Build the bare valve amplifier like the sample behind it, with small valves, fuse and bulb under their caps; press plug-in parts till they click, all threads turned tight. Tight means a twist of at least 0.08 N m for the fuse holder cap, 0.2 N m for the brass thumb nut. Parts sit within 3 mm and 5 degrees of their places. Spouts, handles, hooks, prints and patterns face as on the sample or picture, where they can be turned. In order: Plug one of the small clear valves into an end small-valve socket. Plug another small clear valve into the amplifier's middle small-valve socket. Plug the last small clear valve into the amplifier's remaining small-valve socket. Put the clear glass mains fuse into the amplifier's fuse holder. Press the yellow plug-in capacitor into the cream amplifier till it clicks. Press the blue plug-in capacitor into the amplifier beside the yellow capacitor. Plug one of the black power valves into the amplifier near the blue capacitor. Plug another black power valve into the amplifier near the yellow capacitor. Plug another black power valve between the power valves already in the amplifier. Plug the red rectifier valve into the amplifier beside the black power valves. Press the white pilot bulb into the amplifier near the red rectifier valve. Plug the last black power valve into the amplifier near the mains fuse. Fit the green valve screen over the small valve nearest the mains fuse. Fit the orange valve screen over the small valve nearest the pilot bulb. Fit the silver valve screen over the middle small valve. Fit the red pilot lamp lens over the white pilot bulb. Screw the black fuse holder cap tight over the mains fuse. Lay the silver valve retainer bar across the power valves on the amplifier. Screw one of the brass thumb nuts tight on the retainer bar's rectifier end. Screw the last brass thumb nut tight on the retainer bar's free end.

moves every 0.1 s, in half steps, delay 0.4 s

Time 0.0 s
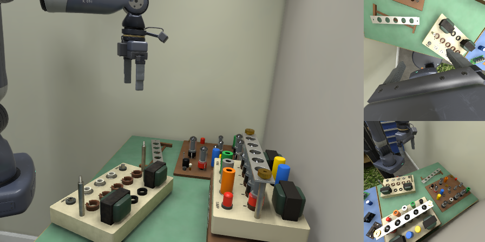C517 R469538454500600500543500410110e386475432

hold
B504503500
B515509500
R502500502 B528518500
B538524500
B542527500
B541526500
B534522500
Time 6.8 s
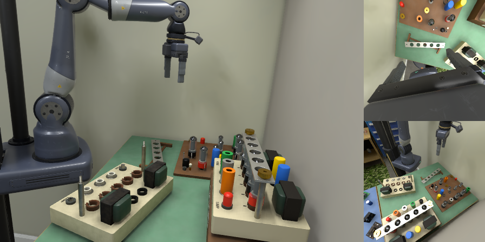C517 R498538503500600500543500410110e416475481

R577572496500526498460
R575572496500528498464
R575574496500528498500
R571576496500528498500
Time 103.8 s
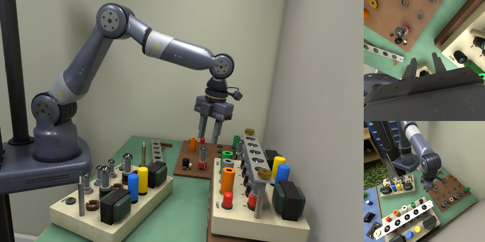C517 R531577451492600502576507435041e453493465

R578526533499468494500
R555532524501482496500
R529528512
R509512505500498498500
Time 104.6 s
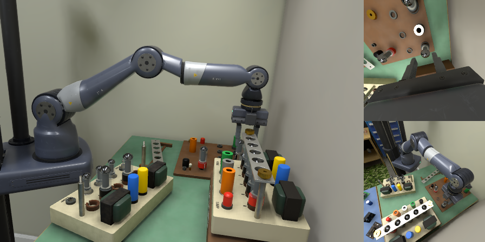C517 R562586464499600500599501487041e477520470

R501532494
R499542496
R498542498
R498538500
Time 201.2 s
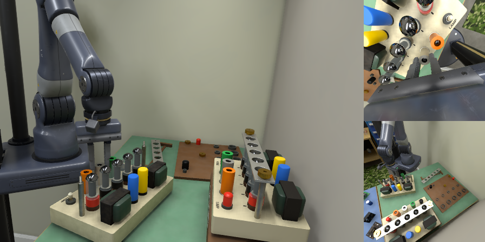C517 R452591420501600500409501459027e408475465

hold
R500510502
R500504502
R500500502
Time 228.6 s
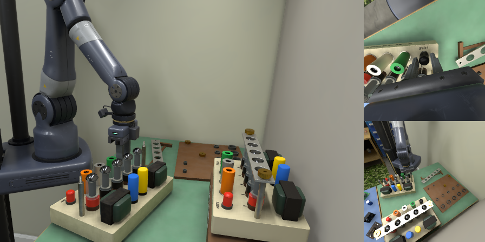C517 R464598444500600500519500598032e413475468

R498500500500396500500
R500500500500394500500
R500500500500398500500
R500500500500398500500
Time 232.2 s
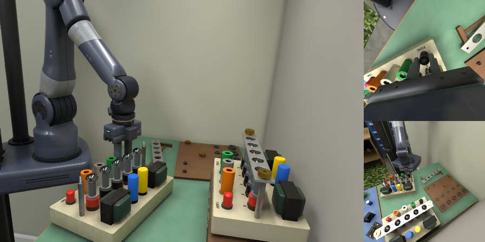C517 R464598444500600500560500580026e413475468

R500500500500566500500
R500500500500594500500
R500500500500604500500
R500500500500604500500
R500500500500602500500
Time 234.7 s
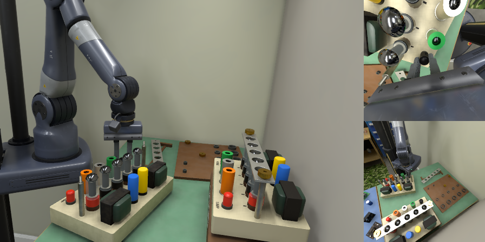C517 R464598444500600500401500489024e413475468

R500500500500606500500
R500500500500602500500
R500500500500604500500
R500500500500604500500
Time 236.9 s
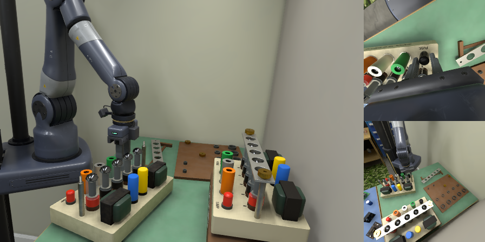C517 R464598444500600500526500596032e413475468

R498500500500398500500
R498500500500396500500
R500500500500396500500
R500500500500398500500
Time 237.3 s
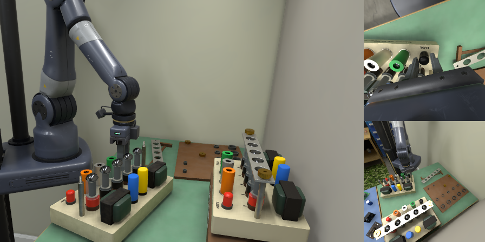C517 R464598444500600500504500600032e413475468

R500500500500398500500
R500498500500398500500
R500500500500396500500
R500500500500396500500
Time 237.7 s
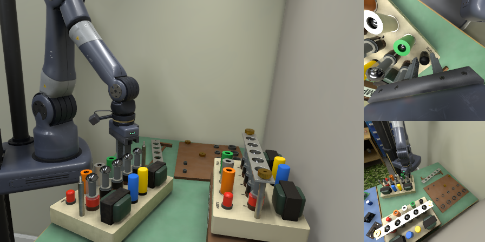C517 R464598444500600500432500573032e413475468

R500500500500394500500
R500500500500398500500
R500500500500396500500
R500500500500396500500
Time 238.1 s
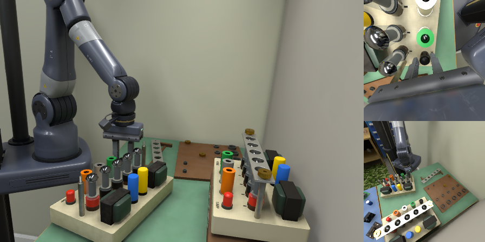C517 R464598444500600500400500505032e413475468

R500500500500396500500
R500500500500394500500
R500498500500396500500
R500498500500396500500
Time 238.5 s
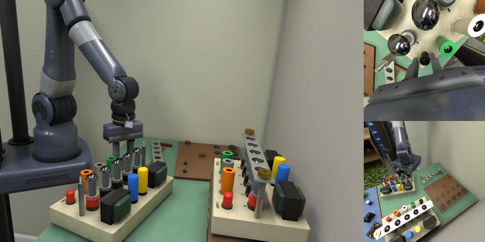C517 R464598444500600500427500432032e413475468

R500500500498396500500
R500500500498396500500
R498500500500396500500
R498500500500398502500
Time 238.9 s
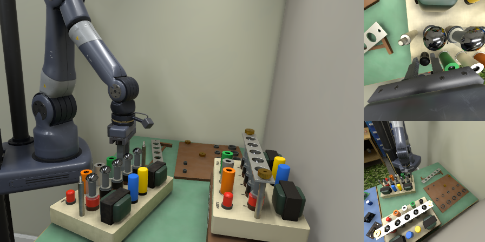C517 R464598444500600500497500400032e413475468

R500500500500396502500
R502500500500396500500
R500500500500396498500
R500500500500396500500
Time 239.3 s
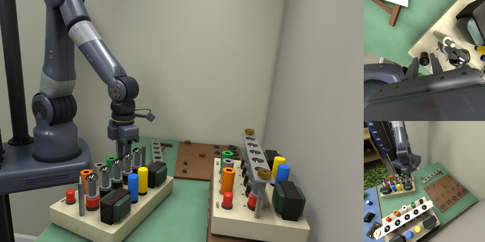C517 R464598444500600500568500427032e413475468

R500498500500398500500
R500500500500398500500
R498500500500398500500
R500500500500418500500
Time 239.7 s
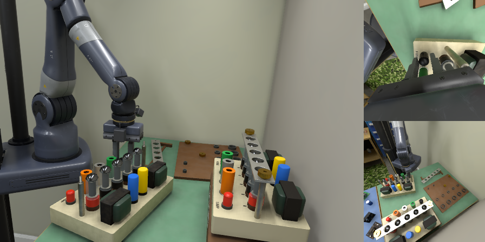C517 R464598444500600500600500498032e413475468

R500498500500460500500
hold
R500500500
hold
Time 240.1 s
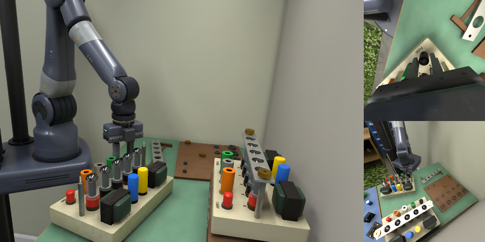C517 R464598444500600500573500568032e413475468

R500500500500502500494
hold
hold
R500500500500500500494
hold
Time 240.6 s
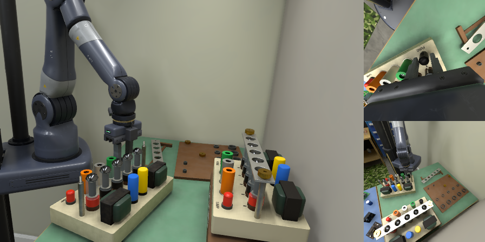C517 R464598444500600500560500580032e413475468

hold
R502500500500522498500
R502500500500564498494
R502500502500596500500
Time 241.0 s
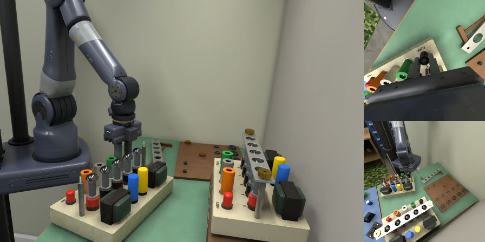C517 R464598444500600500560500580024e413475468

R502500502500604500500
R502500502500604500500
R502500502500602500500
R502500502500604498500
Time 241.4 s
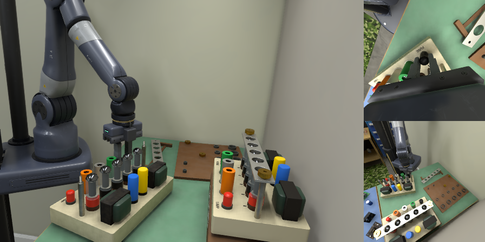C517 R464598444500600500576500564023e413475468

R502500502500604498500
R502500502500606500500
R502500502500604500500
R502500502500604498500
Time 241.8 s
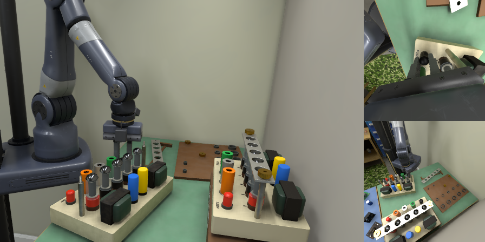C517 R464598444500600500600500492023e413475468

R502500500500604498500
R502500500500606500500
R502500500500606500500
R502500500500606498500
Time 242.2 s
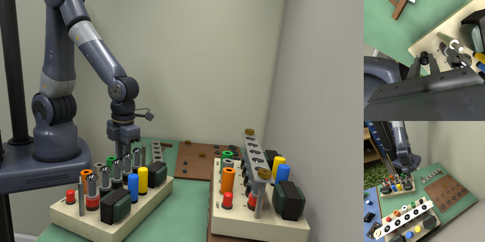C517 R464598444500600500565500424023e413475468

R502500500500606498500
R502500500500606500500
R502500500500604500500
R502500500500604498500
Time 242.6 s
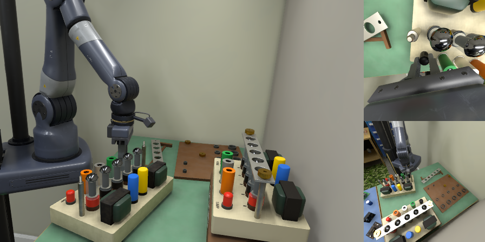C517 R463598444499600500492500400023e413475468

R502500500500602498500
R502500500500604500500
R502500500500604500500
R502500500500604500500
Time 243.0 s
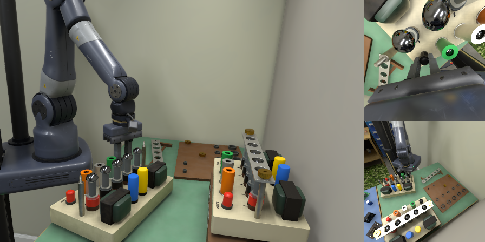C517 R464598444500600500423500436023e413475468

R502500500500604500500
R502500500500604500500
R502500500500604500500
R502500500500606500500
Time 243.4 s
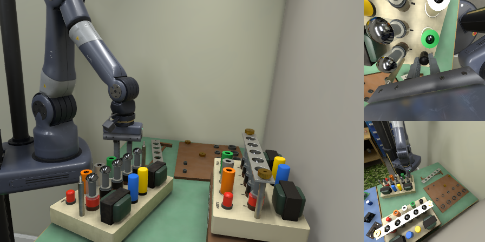C517 R464598444500600500400500509023e413475468

R500500500500606500500
R500500500500602500500
R500500500500602500500
R500500500500580500500
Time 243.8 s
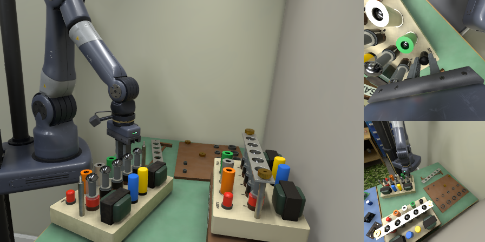C517 R464598444500600500435500576023e413475468

R500500500500540500500
hold
hold
R500500500500500500510
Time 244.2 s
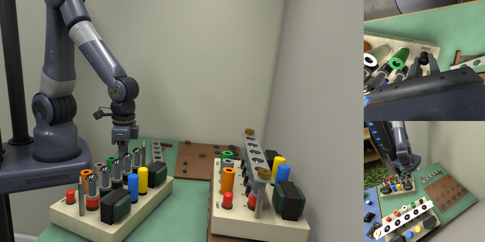C517 R464598444500600500509500600023e413475468

R500500500500500500509
hold
hold
R500500500500492500500
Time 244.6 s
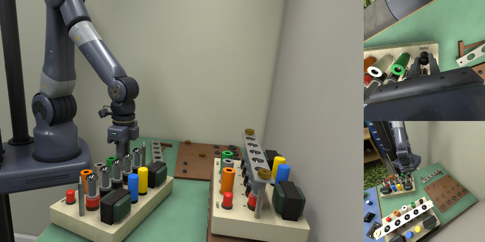C517 R464598444500600500526500596023e413475468

R500500500500460500500
R500500500500424500500
R500500500500408500500
R500500500500406500500
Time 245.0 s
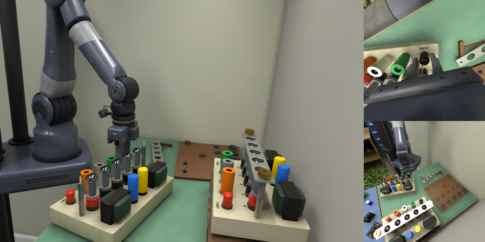C517 R464598444500600500526500596032e413475468

R500500500500406500500
R500500500500404500500
R500500500500406500500
R500498500500404500500
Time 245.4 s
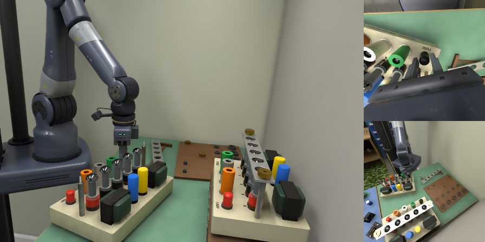C517 R464598444500600500479500598032e414475468

R500498500500406500500
R500500500500404500500
R500500500500406500500
R500500500500406500500
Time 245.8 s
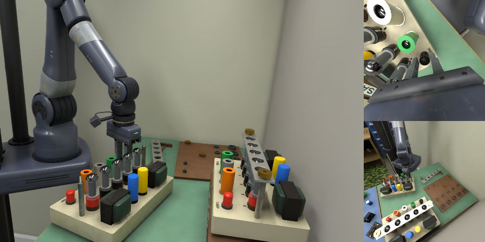C517 R464598444500600500420500560032e414475468

R500500500500406500500
R500500500500414500500
R500500500500446500500
R500500500500480500500
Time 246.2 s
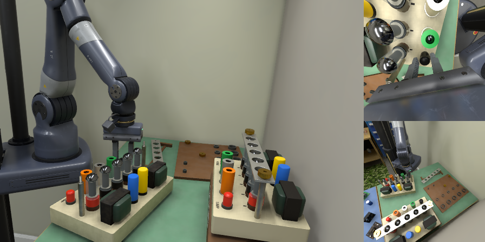C517 R464598444500600500400500492032e414475468

hold
hold
R500500500500500500494
hold
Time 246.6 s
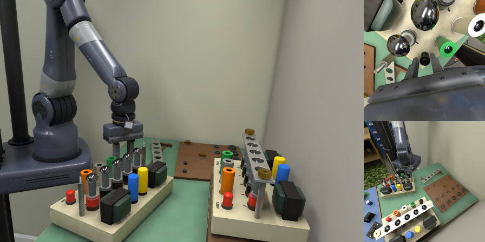C517 R464598444500600500421500438032e414475468

R500498500500500500494
hold
R500498502500502500494
hold
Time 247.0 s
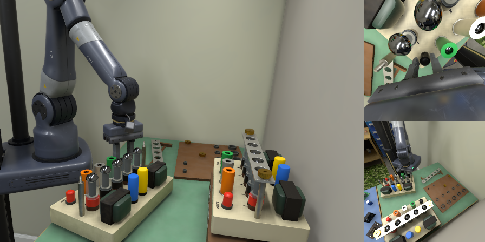C517 R464598444500600500422500437027e414475468

R500498502500508500500
R500498502500542500500
R500498502500580500500
R500498502500600500500
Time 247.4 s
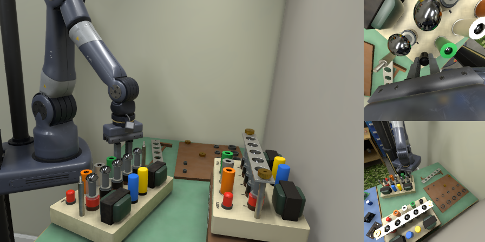C517 R464598444500600500422500437023e414475468

R502498502500604500500
R502498502500604500500
R502498502500602500500
R502498502500602500500
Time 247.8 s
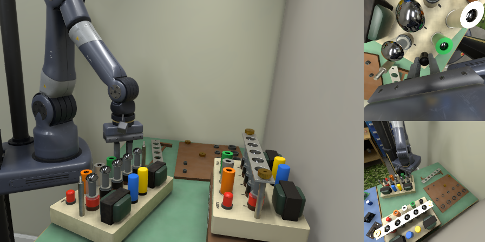C517 R464598444500600500407500464023e413475468

R502498502500604500500
R502498502500606500500
R502498500500604498500
R500500500500604498504
